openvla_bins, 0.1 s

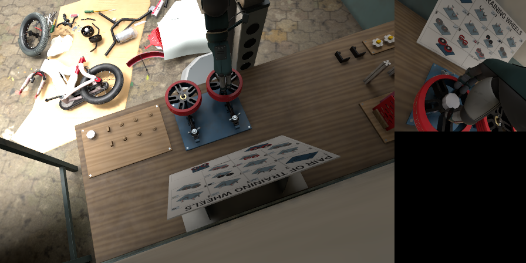R 92 -176 799, 12 34 93, 3 94 -34, 41, tips 15 19 124, 24 75 126, 6 74 126. Base. Camera 825, -7 -34 -94

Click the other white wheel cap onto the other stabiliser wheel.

114 132 126 129 129 137 122 128 128 128 128 128 128 128 128 128 128 128 128
